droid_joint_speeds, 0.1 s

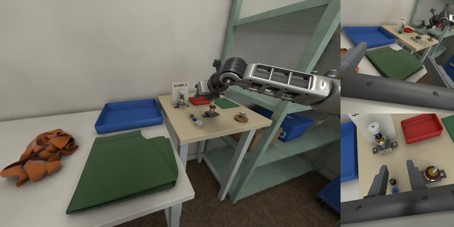R joints 111 71 -97 113 -118 68 55, 539 -346 111, 76 -11 -64, -14 -99 0, 36. L joints -16 43 65 143 -58 67 -18, 290 257 183, 64 -76 -7, -76 -65 2, 110. Torso joints 241. Base. Camera 125 -33 300, 81 -32 -49, -36 -93 0

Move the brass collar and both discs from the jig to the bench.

[-0.04, 0.33, 0.08, -0.10, -0.11, 0.09, -0.08, 0.68, 0.00, 0.00, 0.00, 0.00, 0.00, 0.00, 0.00, 0.00, 0.000, 0.000, 0.000, 0.00]
